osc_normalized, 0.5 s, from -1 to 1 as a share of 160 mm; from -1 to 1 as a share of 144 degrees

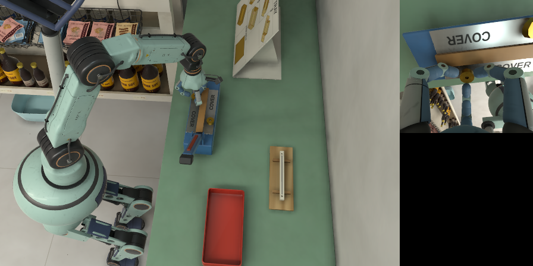R 375 272 79, 0 -1 -100, -64 -77 0, 31, tips 0 -24 133, 20 11 132, -20 12 132. Base. Camera 512 -677 1334, -7 53 -84, 100 8 -4

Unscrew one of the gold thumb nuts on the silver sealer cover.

[-0.002, 0.001, -0.003, 0.000, 0.000, 0.012, 0.72, 0.000, 0.042, 0.000, -0.018, -0.005, 0.002, 0.034, -0.024, 0.001, 0.000, 0.000, 0.000]
